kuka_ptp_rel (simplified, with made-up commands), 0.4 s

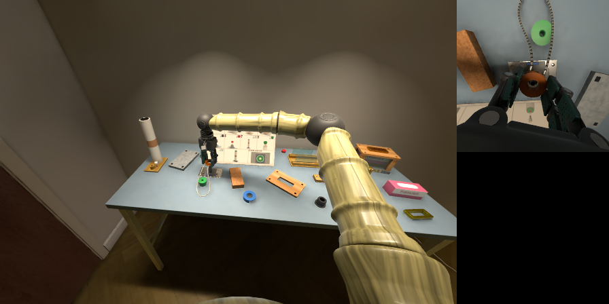R joints 102 27 77 88 101 83 -86, 821 -42 96, 0 0 -100, 59 81 0, 45. Torso joints 612. Head -11 34. Camera 137 -17 609, 81 -16 -56, -19 -98 0

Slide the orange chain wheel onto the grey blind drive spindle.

PTP_REL {A1 -0.23, A2 -0.06, A3 -0.13, A4 -0.59, A5 -0.07, A6 -0.17, A7 0.00}
GRIP(39.4)
